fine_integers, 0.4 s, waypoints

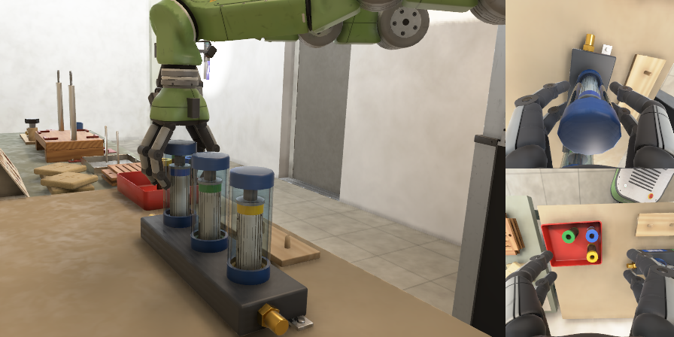R 565 -319 222, 0 0 -100, -34 94 0, 110, tips 19 -63 147, 18 63 146, -18 63 147, -18 -63 146. L 577 -44 124, 0 0 -100, -88 -48 0, 58, tips 19 37 146, 18 -37 146, -18 -37 146, -18 37 147. Base. Camera 617 707 300, -21 -95 -21, -98 21 3
56492,-31859,22172,5373,-30917,-28,10991,1873,-6266,14678,1842,6325,14638,-1842,6291,14695,-1842,-6260,14639,57714,-4438,12440,26999,-16027,-1,5774,1878,3666,14646,1842,-3708,14638,-1842,-3710,14624,-1842,3722,14693,0,0,0

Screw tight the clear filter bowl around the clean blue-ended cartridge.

56497,-31869,22166,5373,-30918,-37,11015,1867,-6195,14670,1842,6269,14715,-1842,6328,14687,-1842,-6214,14706,57709,-4378,12466,29989,-9315,-54,4681,1878,2866,14646,1842,-2958,14638,-1842,-2960,14625,-1842,2922,14593,5,5,1
